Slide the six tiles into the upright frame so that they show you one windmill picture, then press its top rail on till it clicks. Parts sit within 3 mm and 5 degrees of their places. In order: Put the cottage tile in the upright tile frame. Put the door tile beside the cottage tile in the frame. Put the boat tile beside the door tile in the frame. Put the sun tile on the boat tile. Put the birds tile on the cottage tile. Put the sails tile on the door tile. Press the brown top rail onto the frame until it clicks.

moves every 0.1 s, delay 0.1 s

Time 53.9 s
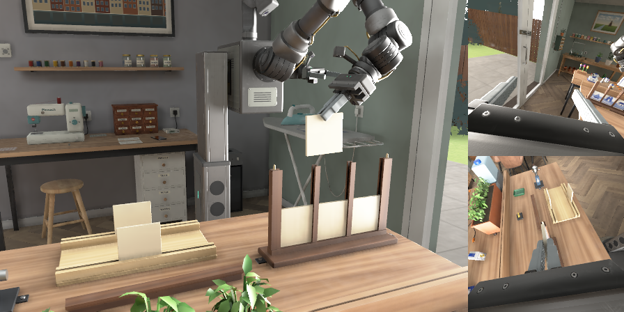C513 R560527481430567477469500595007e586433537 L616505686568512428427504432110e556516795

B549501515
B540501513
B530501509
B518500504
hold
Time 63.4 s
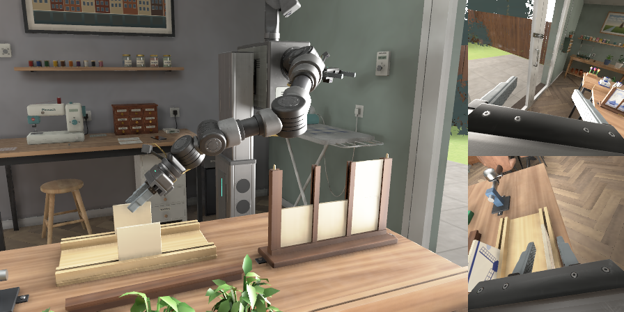C513 R430589494428563473466501594037e542530521 L635505698571512431430504429110e572516805

hold
hold
R500497500
R500486500e503497498
R502472499e506491494
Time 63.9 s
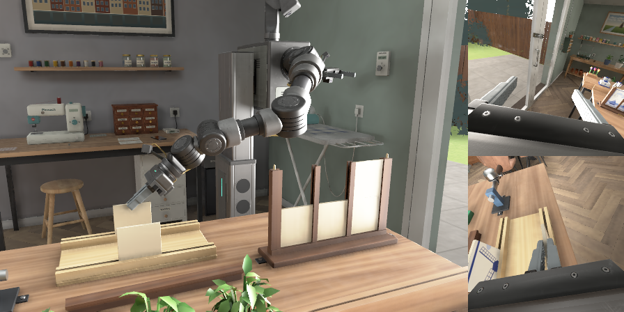C513 R430589494428564473466501594007e542530521 L635505698571512431430504429110e572516805

R512460496
R524453492
R536456488
R542462485
R546468484501500500500
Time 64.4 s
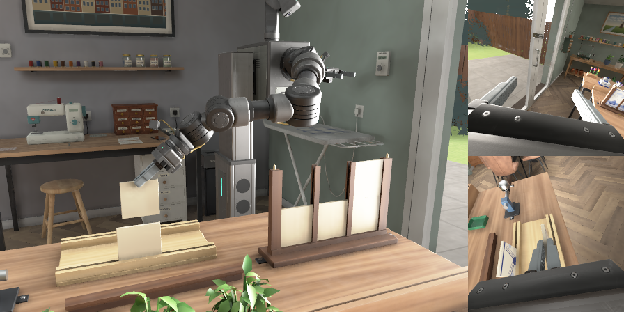C513 R438570491428563473466501594007e552521515 L635505698571512431430504429110e572516805

R548470484501500499500
R548471484
R548470484500500499500
R549470484
R549470484501500499500
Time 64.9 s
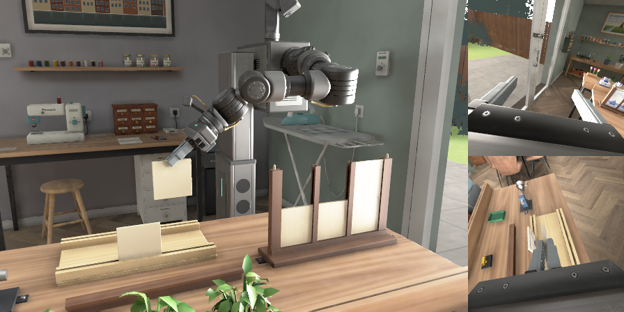C513 R462555483428564473465500594007e574506510 L635505698571512431430504429110e572516805

R548471483
R547471484500500499500
R548471484500500499500
R548471484500500499500
R549471484501499499500e536468515
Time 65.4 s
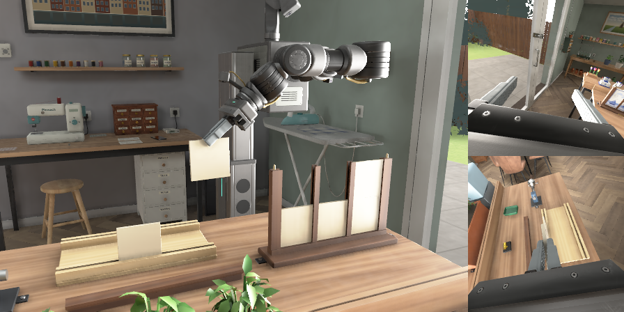C513 R487540475429566474465500594007e595490513 L635505697571512431430504429110e572516805

R550473487
R551477491500500499500
R554481495500500499500e536466525
R557488501e535464529
R556495506500500499500e531463531
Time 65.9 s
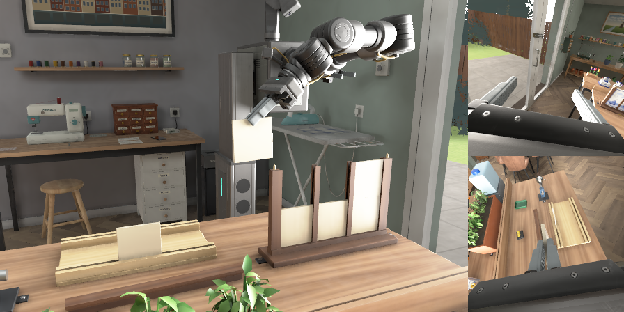C513 R513527469431567474464500593007e613474523 L635505697571512431430504429110e572516805

R553501509e527470530
R545505509e520475526
R529509506e511486515
R513510502
R502508500
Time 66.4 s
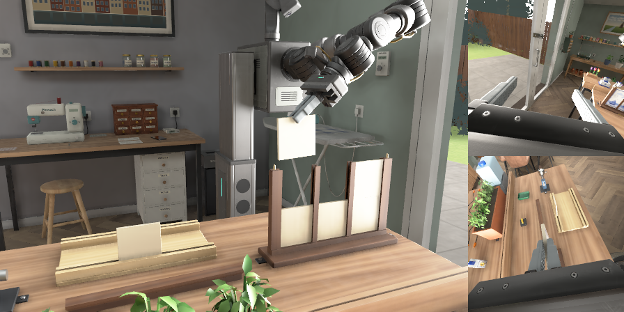C513 R538528472431567473464501593007e626460536 L636505698571512431430504429110e572516805

R500505500
hold
hold
hold
hold
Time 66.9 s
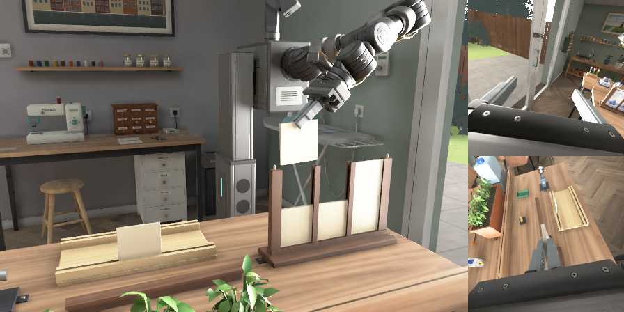C513 R538530472431567474465500594007e626460536 L635505698571512431430504429110e572516805

hold
hold
R500499500
R499499500
hold
hold
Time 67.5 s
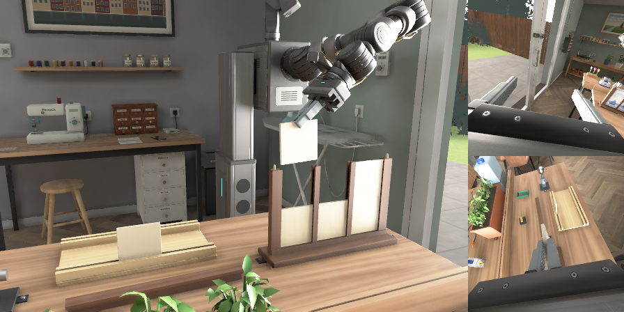C513 R538530472431567474465500593007e626460536 L635505698571512431430504429110e572516805

hold
R500502500
R499505500
R497508500
R496510499
R497512499
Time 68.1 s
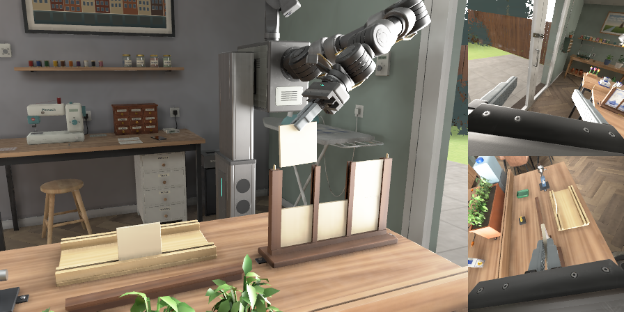C513 R538532472431568474465500593007e625461535 L635505698571512431430504429110e572516805

R499514500499501501500
R502521501499501503500e498507496
R503529502498500505500e498510495
R502536501e494512491
R501537501e489510488
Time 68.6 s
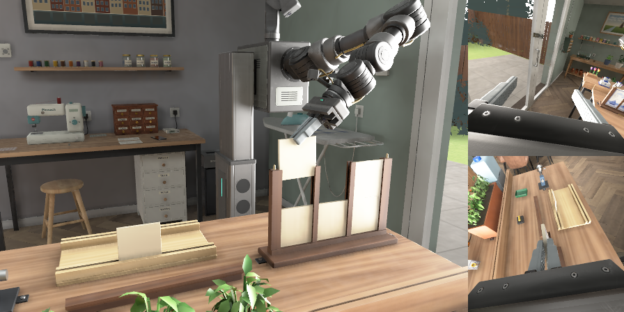C513 R538542472429565473465501594007e624465532 L635505698571512431430504429110e572516805

R500533500e487510487
R500527500
R500518500
R500512500
R500505500
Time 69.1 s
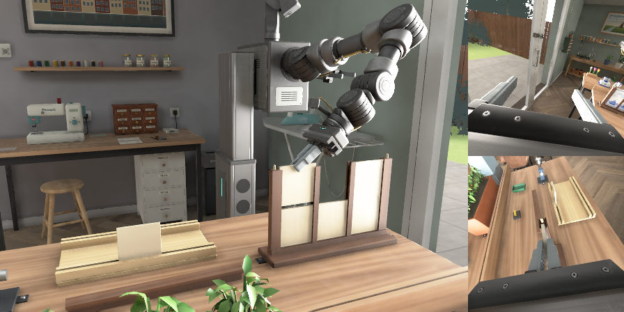C513 R538557472428564473465501594007e620470527 L635505698571512431430504429110e572516805

hold
hold
R499500500500500500537
hold
hold
hold
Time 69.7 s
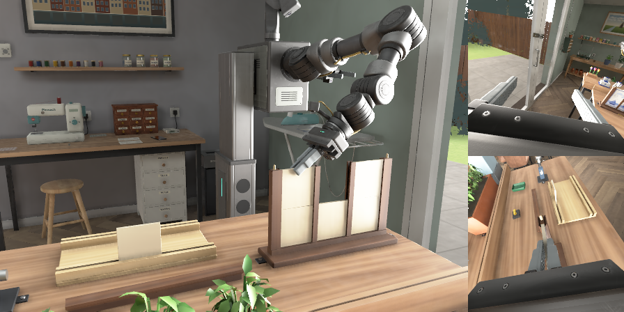C513 R538559472428564472465501594007e619471527 L635505698571512431430504429110e572516805

hold
hold
hold
hold
R500493500
R500481500
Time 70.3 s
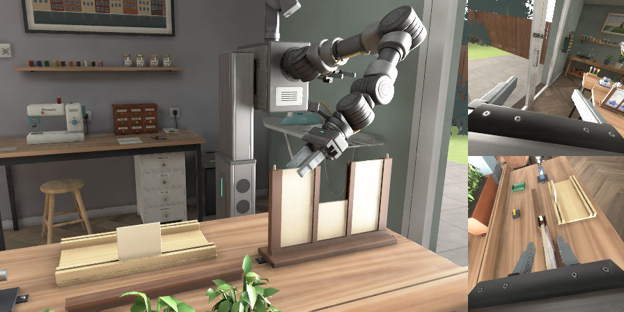C513 R538559472428564472465501594044e619471527 L635505698571512431430504429110e572516805

R491473498
R473474493
R457482487
R448493483
R446502484
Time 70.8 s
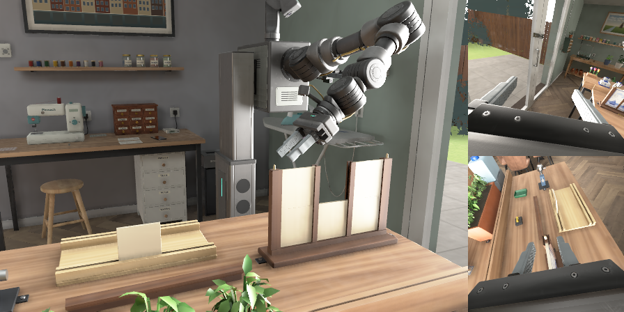C513 R529548469428564472465501594044e617469526 L636505698571512431430504429110e572516805

R447507486
R447510489
R448513491
R447516493500500501500
R448518494
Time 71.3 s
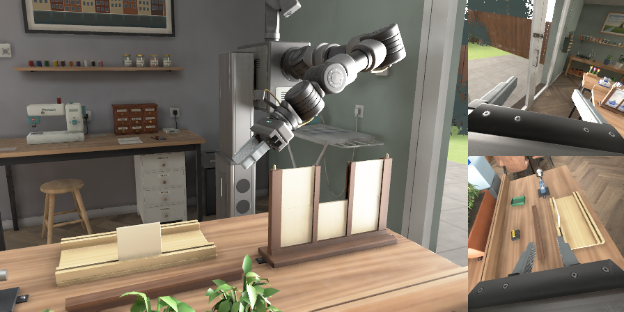C513 R502552463428564473465500594044e600485515 L635505698571512431430504429110e572516805

R447519495
R448519495499500501500
R449518495
R448519495
R448519495
